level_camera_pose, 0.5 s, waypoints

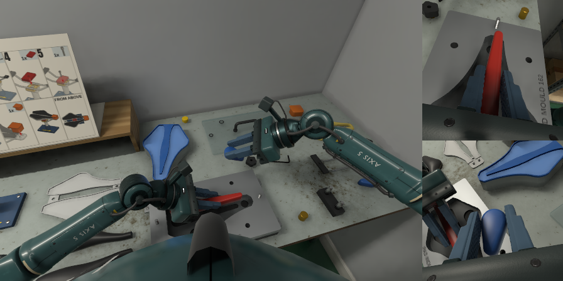R 55 407 347, -81 57 14, 18 1 98, 31. L 8 506 253, 80 56 19, 23 0 -97, 20. Base. Head 0 47. Camera 1420, 0 73 68, 100 0 0
R514602337419557514518501598031 L502626313580556519523500403020 B500500500 E500500

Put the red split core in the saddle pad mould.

R514602337419556514518501598000 L503627311580556521525500403000 E499500
